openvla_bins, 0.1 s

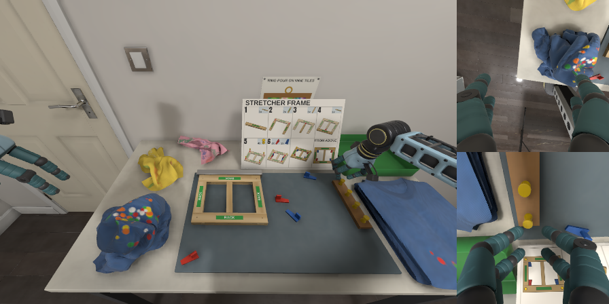R 435 77 637, 1 57 82, -100 -3 3, 24, tips 18 -20 131, 19 20 131, -19 20 131, -19 -20 131. L -417 68 336, 0 75 66, 99 -9 11, 112, tips 19 66 131, 19 -66 131, -19 -66 131, -19 66 131. Base. Camera 1356, 0 -75 -66

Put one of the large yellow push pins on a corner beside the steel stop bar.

128 128 128 128 128 128 56 128 128 128 128 128 128 128 128 128 128 128 128 128 128 128 128 128 128 255 128 128 128 128 128 128 128 128 128 128 128 128 128 128 128
